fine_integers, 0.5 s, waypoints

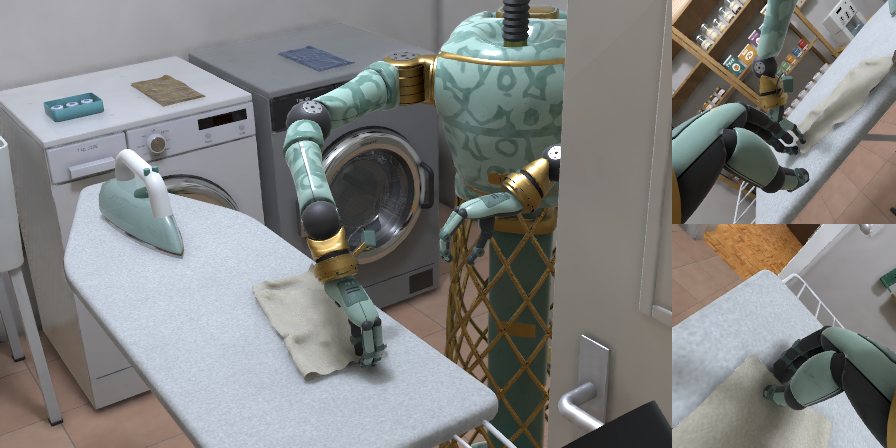R 516 -139 892, -3 -3 -100, 71 70 -4, 16, tips 13 26 105, 18 57 105, 4 52 105. L 366 -30 986, 27 -31 -91, -57 71 -41, 32, tips 13 -17 105, 18 -62 106, 3 -62 105. Camera 1613 223 1642, -85 -30 -42, -31 95 -6
51646,-13919,89227,-12038,-28885,589,1620,1258,2590,10467,1771,5736,10545,354,5203,10512,36556,-3025,98640,-9784,27642,-5805,3198,1266,-1713,10451,1790,-6156,10559,303,-6187,10512

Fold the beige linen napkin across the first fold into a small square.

51103,-14510,88898,-11996,-28871,749,0,1270,3514,10475,1778,4714,10578,354,4266,10525,36591,-3073,98628,-9780,27646,-5791,3190,1272,-1689,10443,1786,-6162,10557,307,-6094,10508
